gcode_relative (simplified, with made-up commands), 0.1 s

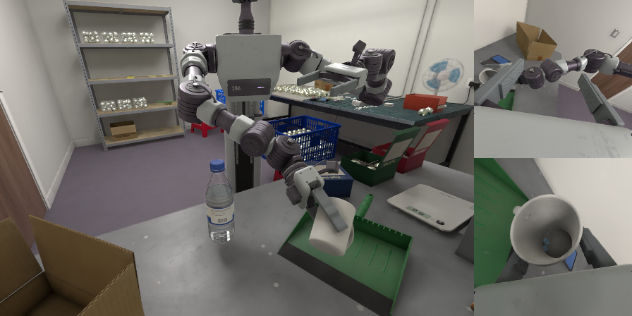R 759 87 116, 84 28 -46, 51 -16 84, 70. L 486 133 377, 43 -89 -18, -88 -46 16, 104. Camera 1099 -145 451, -91 8 -40, 10 99 -2

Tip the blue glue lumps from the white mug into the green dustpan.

T1 G91 G1 X1.0 Y0.2 Z-2.2 A-2.7 B-1.6 C1.0 S61.0
